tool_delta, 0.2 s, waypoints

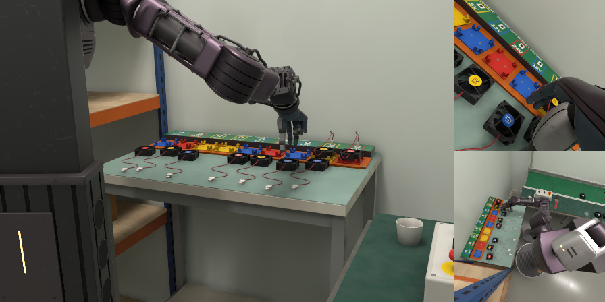R 148 307 1227, 0 100 0, 42 0 91, 74, tips 13 -4 105, 19 81 106, 6 82 106, -8 34 56, -18 33 50. Base. Camera 379, -1 25 97, 100 3 0

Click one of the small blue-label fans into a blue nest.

R499516532499499500484t500512500i500495500m500492499r500500500l501500499 B500500500
